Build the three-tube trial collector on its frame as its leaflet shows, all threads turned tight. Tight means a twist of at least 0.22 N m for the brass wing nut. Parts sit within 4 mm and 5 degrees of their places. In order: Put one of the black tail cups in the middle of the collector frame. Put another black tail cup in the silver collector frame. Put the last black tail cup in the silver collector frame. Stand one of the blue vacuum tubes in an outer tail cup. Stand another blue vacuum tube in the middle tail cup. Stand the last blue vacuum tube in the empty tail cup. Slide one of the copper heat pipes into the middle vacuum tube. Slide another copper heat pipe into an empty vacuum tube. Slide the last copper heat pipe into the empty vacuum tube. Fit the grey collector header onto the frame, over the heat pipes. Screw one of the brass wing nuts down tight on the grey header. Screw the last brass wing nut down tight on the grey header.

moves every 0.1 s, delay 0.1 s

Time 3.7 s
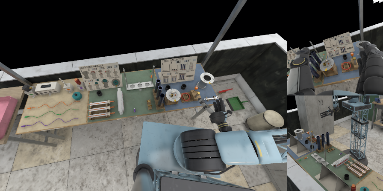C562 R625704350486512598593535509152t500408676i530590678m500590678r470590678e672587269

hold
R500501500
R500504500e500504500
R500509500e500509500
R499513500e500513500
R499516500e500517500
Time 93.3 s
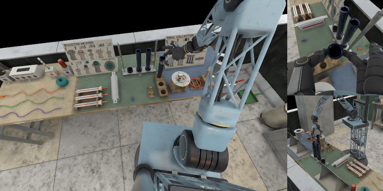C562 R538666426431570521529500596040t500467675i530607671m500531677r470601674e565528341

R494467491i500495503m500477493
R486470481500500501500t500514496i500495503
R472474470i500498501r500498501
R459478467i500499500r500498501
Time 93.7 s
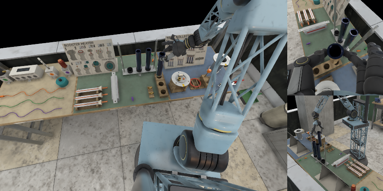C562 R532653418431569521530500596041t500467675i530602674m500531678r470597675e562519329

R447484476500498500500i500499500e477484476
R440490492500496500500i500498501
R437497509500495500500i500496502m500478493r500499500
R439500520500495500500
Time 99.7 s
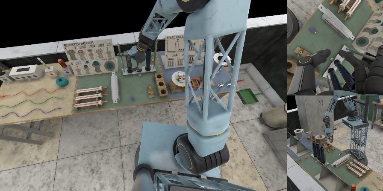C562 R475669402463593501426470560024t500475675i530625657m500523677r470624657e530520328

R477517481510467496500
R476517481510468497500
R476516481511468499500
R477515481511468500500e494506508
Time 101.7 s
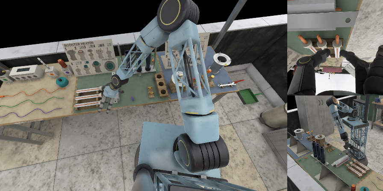C562 R420711362441580493512501401028t500473676i530625657m500524678r470624657e530563369

R499503499
R501500499499500500500
hold
hold
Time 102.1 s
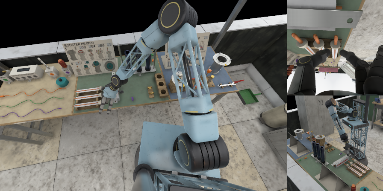C562 R419712362441580491514500401028t500473676i530625657m500524678r470624657e531565370

R500513500
R501526500500499500500
R501532501
R501527500
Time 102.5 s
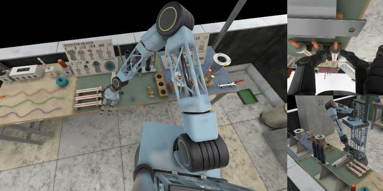C562 R419720362441580491515500401028t500473676i530625657m500524678r470624657e529573373

R501516499
hold
hold
hold
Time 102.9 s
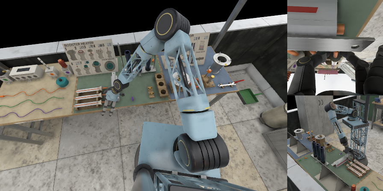C562 R419725362441580491515500401028t500473676i530625657m500524678r470624657e528576375

Rt500502500m500499500
Rt500505500m500496500
hold
Rt500505500m500496500
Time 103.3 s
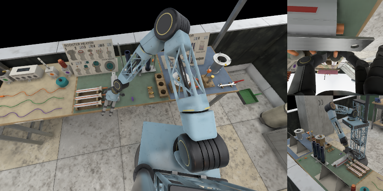C562 R419724362441580491515500401022t500477676i530625657m500522678r470624657e528576375

Rt500505500m500495500
Rt500505500
Rt500505500m500495500
Rt500505500m500495500
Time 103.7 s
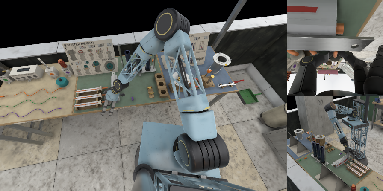C562 R419724362441580491515500401012t500482676i530625657m500518678r470624657e528576375

Rt500500501m500499500
Rt500506498i500498502m500490496r500498502
Rt500513494i500494505m500479490r500493506
Rt500520490i500493506m500471485
Rt500519491i500492506r500492506
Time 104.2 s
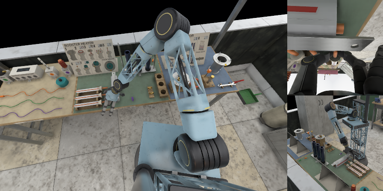C562 R419725362441580491515500401008t500484676i530621660m500515677r470621660e528576375

Rt500519491i500492506m500472486r500492506
Ri500492506r500492506
Ri500492505r500492505
Ri500492505r500492505
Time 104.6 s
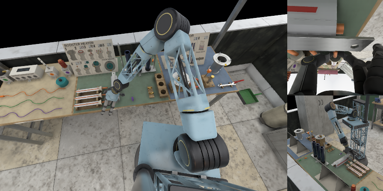C562 R419725362441580491515500401007t500484675i530612667m500515677r470612667e528576375

R500498500i500492505r500492505
R502487500i500492505r500492505
R504476500i500492505r500492505
R506468501
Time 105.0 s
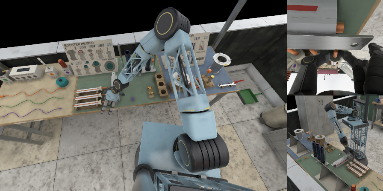C562 R420721362441580491515500401007t500484675i530603673m500515677r470602673e530572373

R506466501
R506465501
R506465501
R507462505500500499500
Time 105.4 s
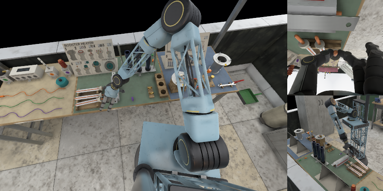C562 R422707362441580491515500401007t500485675i530599675m500515677r470598675e536560368

R509459510502501498500
R513456515505504497500
R517456519507506496500
R518458522509508497500
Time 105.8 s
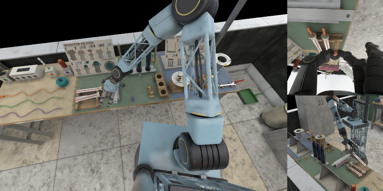C562 R427689367444583497511505401007t500485675i530598675m500515677r470598676e540542355

R517463522510509498500
R516467520510510499500
R516468520510510499500
R517468520510510497500
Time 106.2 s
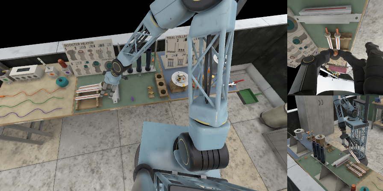C562 R434674377447583516498518402007t500485675i530598675m500515677r470598676e537524336

R517468521509509496500
R517465523508508493500
R521459529506507488500
R521455530503504483500e488483458
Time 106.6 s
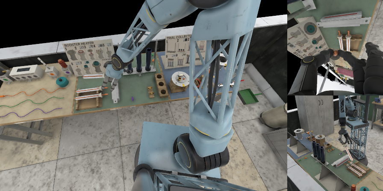C562 R442660386456584532489530405007t500485675i530598675m500515677r470598676e530512315

R519459529500501479500
R518465528497498477500e486498488
R515468525496496476500
R514469522494495476500
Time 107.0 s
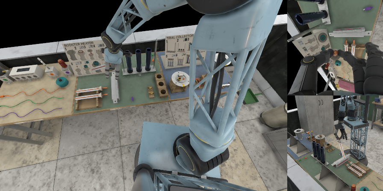C562 R451643398482593531498531405007t500485675i530598675m500515677r470598676e526510309

R514471523493494475500
R514471525493493474500
R514470525493493473500
R516466526492493472500
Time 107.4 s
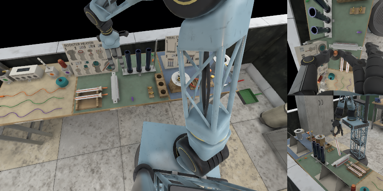C562 R458630407513597521517519403007t500485675i530598675m500515677r470598676e518516317

R520462531491494471500
R522459534492495472500
R524457537494498476500
R526455538497502480500
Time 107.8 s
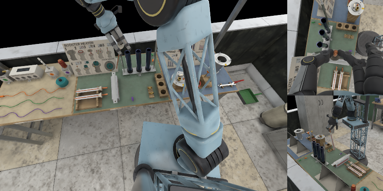C562 R467613420548587513528498404007t500485675i530598675m500515677r470598676e508528329

R528457541500506485500
R529462543503509487500e480532525
R529471545504509487500e477539528
R526480544505508486500
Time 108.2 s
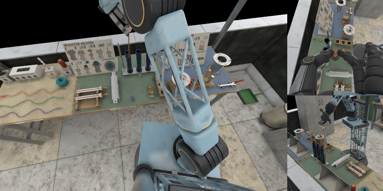C562 R479595437565576507518494402007t500485675i530598675m500515677r470598676e500541340

R520490537504505487500
R515496526503502488500
R508498513
hold
